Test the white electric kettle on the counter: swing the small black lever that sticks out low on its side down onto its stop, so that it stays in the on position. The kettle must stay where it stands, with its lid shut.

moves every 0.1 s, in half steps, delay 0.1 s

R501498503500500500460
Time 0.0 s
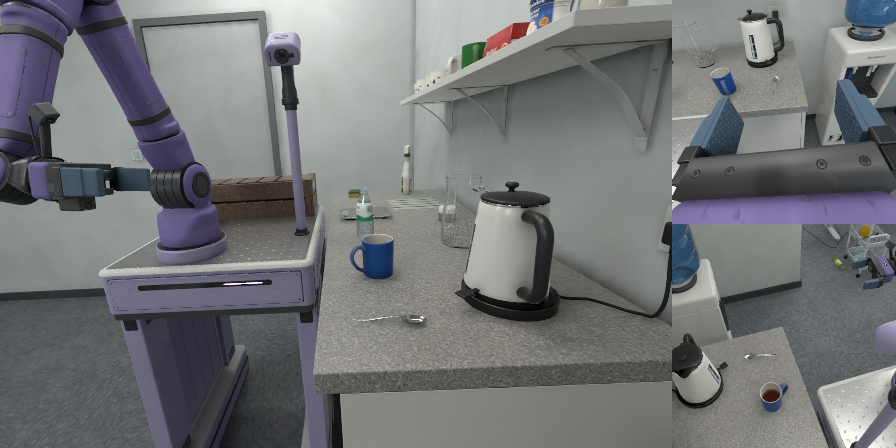C516 R417516377600507495495489401094e379422431

R517502505504502502460
R545510507510506506460
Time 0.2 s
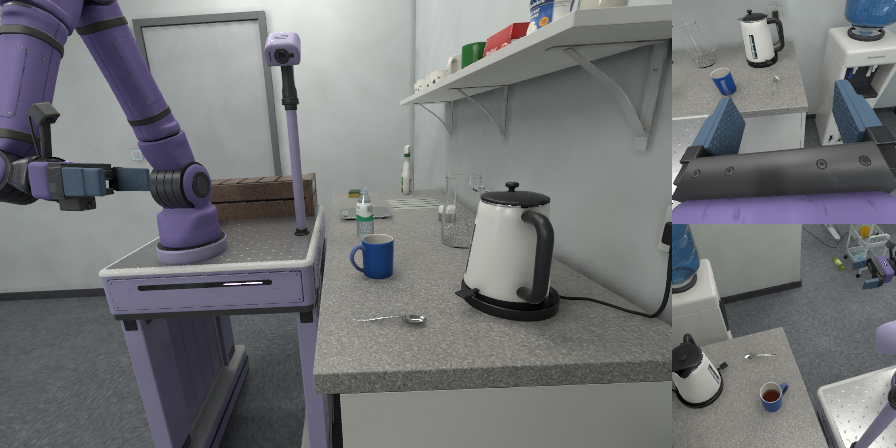C516 R419516377600508494495491401069e380422431

R574516509517512511460
R595522511523516514460
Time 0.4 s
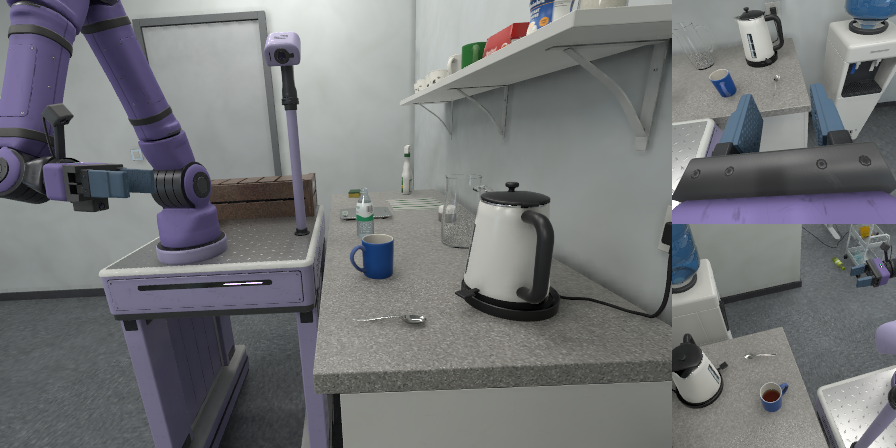C516 R426518378599512491491496400029e383421433

R605524513526518515471
R609526514528518516500
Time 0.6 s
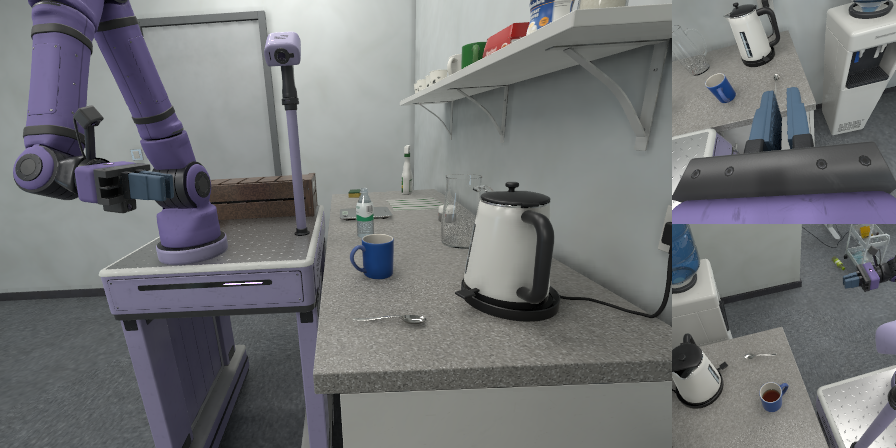C516 R435520379598517487486503401000e385420434

R609528514528518516500
R609528514528518516500
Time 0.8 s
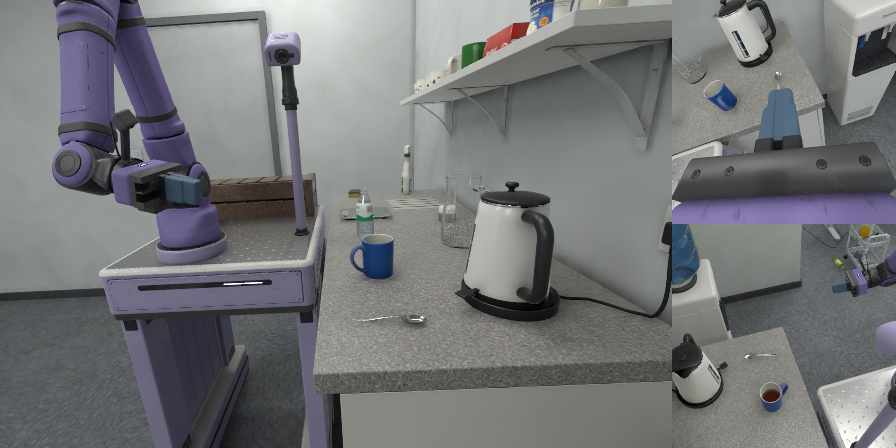C516 R446523380596524483480513403000e389419436

R606526515526518515500
R606528515526518515500
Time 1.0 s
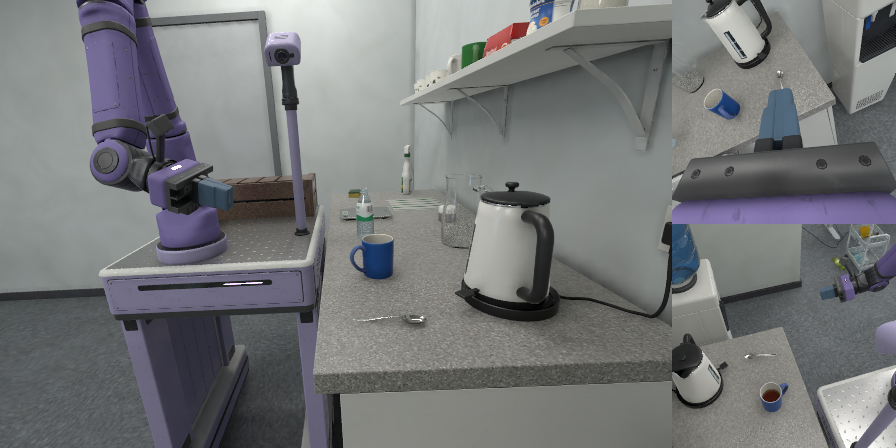C516 R458527381593532480472521406000e394419438

R607528513528518516500
R607528513528518516500
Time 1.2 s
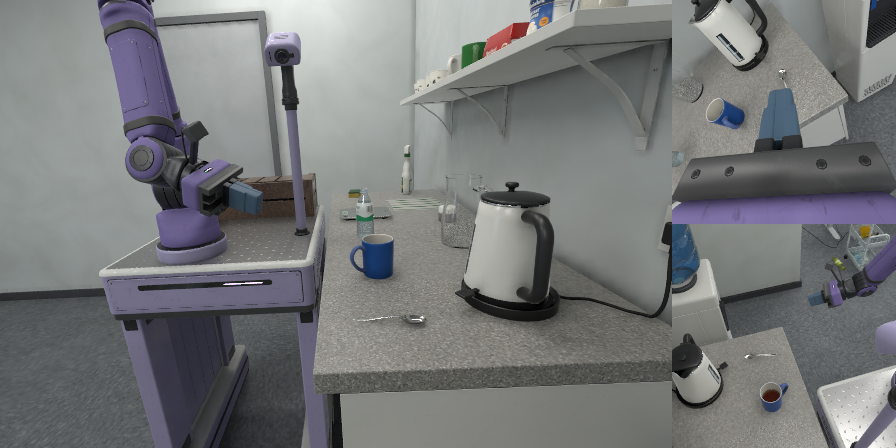C516 R469530383589539477465528411000e398419438

R607530513528518516500
R607530513528518516500
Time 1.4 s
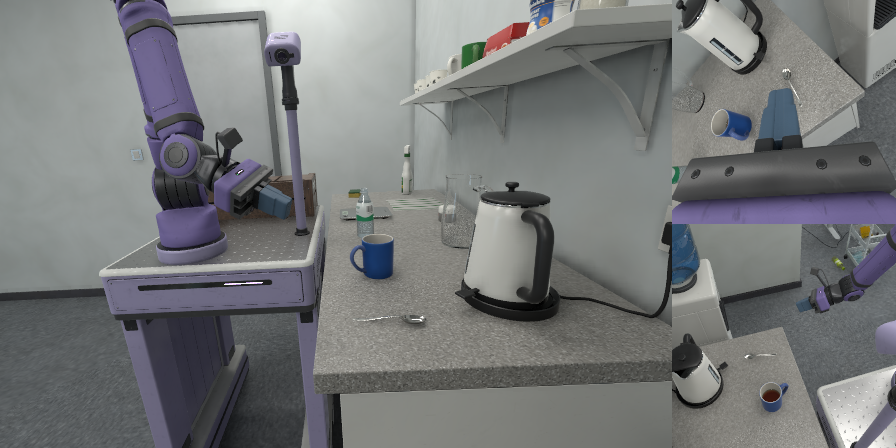C516 R481533384585546476457535417000e402420436

R606530515526518515500
R606532515526518515500
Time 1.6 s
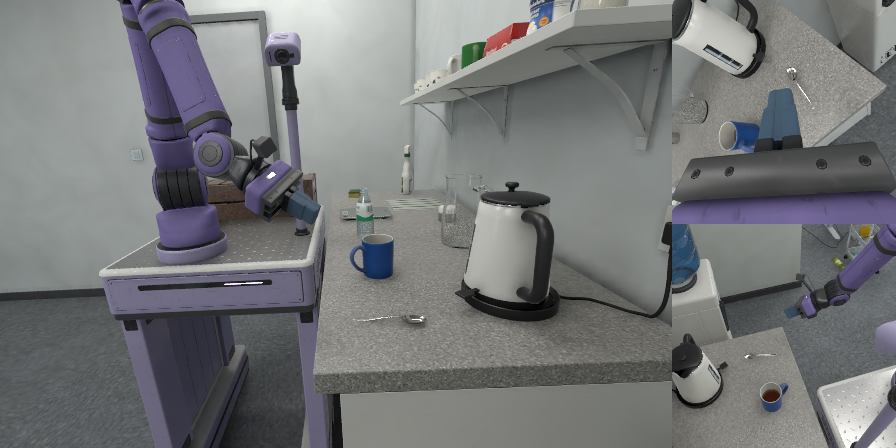C516 R495538386580556476448542425000e410422432

R606532515526518515500
R604532515526518515500
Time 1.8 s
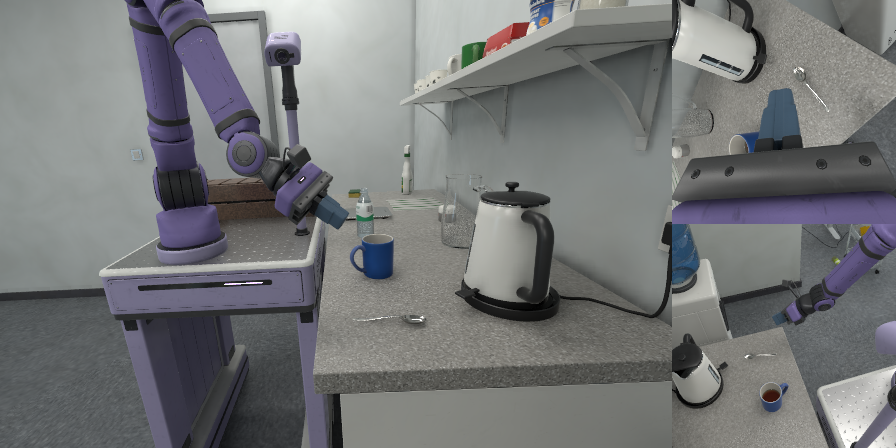C516 R504541387576561476442545432000e414424431

R602534516526518515500e577532482
R602536514528518516500e583536487
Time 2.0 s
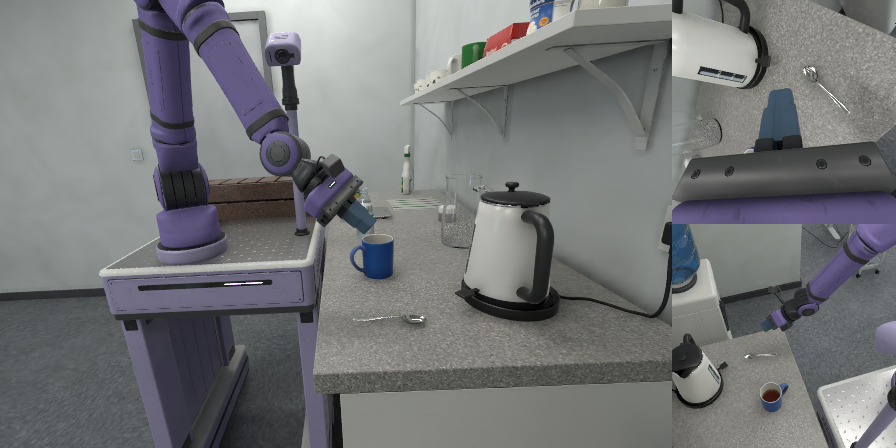C516 R515545388570567478435548441000e421427427

R602538514528516516500e580542479
R599542512526516515500
